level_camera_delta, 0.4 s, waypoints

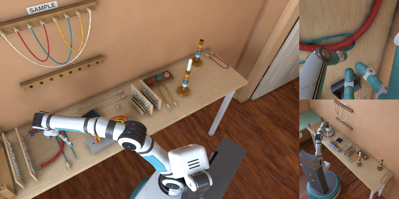R -445 1099 656, -7 92 40, 45 -33 83, 23, tips 0 -19 147, 113 -37 129, 11 16 147, -12 16 147, -113 -37 129. Base. Camera 1178, 3 78 62, 100 -4 0

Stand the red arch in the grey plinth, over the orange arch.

R505510496467541509501t500500500i500500500m500500500r500501500l500500500 B500500500
